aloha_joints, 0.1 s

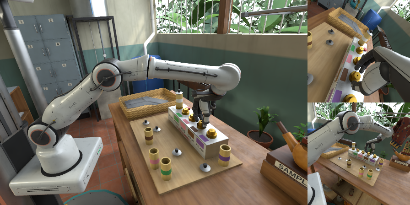R joints 0 48 53 4 105 -137, 719 130 134, 0 0 -100, -16 99 0, 39, tips 22 36 177, 33 97 178, 9 97 178, -14 57 93, -30 56 85. Torso joints 434. Base. Camera 518 -566 568, -3 91 -42, 100 0 -7
[0.000, 0.833, 0.925, 0.065, 1.832, -2.391, 0.29, 0.022, 0.036, 0.177, 0.033, 0.097, 0.178, 0.009, 0.097, 0.178, -0.014, 0.057, 0.093, -0.030, 0.056, 0.085, 0.434, 0.000, 0.000, 0.000]

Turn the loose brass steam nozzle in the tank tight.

[-0.001, 0.839, 0.915, 0.059, 1.842, -2.395, 0.29, 0.022, 0.037, 0.177, 0.033, 0.097, 0.178, 0.009, 0.097, 0.178, -0.014, 0.057, 0.093, -0.030, 0.056, 0.084, 0.434, 0.000, 0.000, 0.000]
